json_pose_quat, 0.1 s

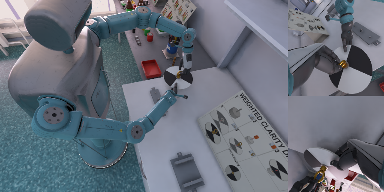R 556 200 51, 30 95 1, 0 1 -100, 0, tips 15 36 123, 21 49 124, 4 50 124. L 576 267 127, -10 24 -97, -40 88 26, 12, tips 14 -34 124, 21 -60 125, 4 -61 125. Base. Camera 346 -426 825, 1 56 -83, 100 7 5
{"right": {"position": [0.556, 0.200, 0.051], "rotation": [0.702, -0.696, 0.107, -0.106], "gripper": 0.000, "thumb": [0.015, 0.036, 0.123], "index": [0.021, 0.049, 0.124], "middle": [0.004, 0.050, 0.124]}, "left": {"position": [0.576, 0.267, 0.127], "rotation": [0.026, 0.208, -0.969, -0.127], "gripper": 0.012, "thumb": [0.014, -0.034, 0.124], "index": [0.021, -0.060, 0.125], "middle": [0.004, -0.061, 0.125]}, "base": [0.000, 0.000, 0.000]}

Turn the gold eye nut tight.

{"right": {"rotation": [0.702, -0.697, 0.107, -0.106], "thumb": [0.019, 0.067, 0.108], "index": [0.018, 0.024, 0.109], "middle": [0.005, 0.041, 0.119]}, "left": {"position": [0.576, 0.268, 0.137], "rotation": [0.053, 0.441, -0.889, -0.114], "thumb": [0.014, -0.033, 0.124]}}
